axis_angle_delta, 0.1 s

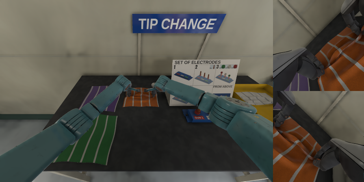R 666 -126 19, 2 0 -100, 100 -3 2, 0, tips 15 38 123, 20 52 125, 4 53 124. L 672 54 19, 2 0 -100, -100 3 -2, 0, tips 16 -36 124, 22 -49 125, 4 -52 124. Base. Head 0 43. Camera 156 0 535, 73 0 -68, 0 -100 0

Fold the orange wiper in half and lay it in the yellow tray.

right position: 0.0 0.1 0.9; gripper: 0.0; thumb: 0.1 0.9 -0.3; index: 0.0 -0.7 -0.3; middle: 0.0 -0.2 -0.1
left position: 0.0 -0.1 1.0; thumb: 0.1 -1.3 -0.4; index: -0.2 1.0 -0.5; middle: 0.0 0.2 -0.1
base: 0.0 0.0 0.0
